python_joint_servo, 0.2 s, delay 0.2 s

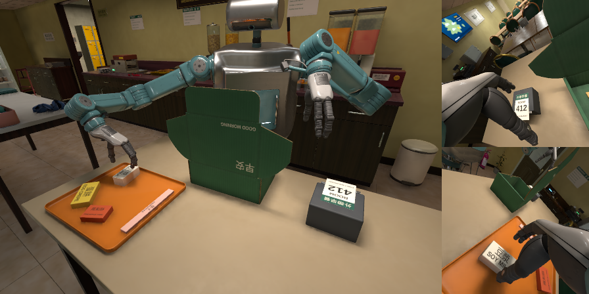R joints 30 67 -4 74 101 -94 -80, 433 -501 82, 0 0 -100, 32 95 0, 79, tips 15 0 125, 21 93 126, 4 95 125. L joints 80 25 -49 117 46 -115 62, 512 113 237, 0 0 -100, -100 0 0, 96, tips 15 12 123, 21 -106 124, 4 -106 125. Torso joints 248. Base. Camera 1081 -126 458, -89 -3 -45, -2 100 -3
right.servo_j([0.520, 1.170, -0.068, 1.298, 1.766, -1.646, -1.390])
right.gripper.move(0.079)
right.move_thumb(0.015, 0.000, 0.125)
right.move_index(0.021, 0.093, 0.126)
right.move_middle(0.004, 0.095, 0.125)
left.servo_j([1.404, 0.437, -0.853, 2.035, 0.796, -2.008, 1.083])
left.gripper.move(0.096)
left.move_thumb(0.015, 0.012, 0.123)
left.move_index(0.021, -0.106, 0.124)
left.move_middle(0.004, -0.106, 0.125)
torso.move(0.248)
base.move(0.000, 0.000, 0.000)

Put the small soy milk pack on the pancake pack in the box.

right.servo_j([0.493, 1.145, -0.073, 1.277, 1.748, -1.617, -1.426])
right.gripper.move(0.061)
right.move_thumb(0.015, 0.009, 0.124)
right.move_index(0.021, 0.084, 0.125)
right.move_middle(0.004, 0.085, 0.125)
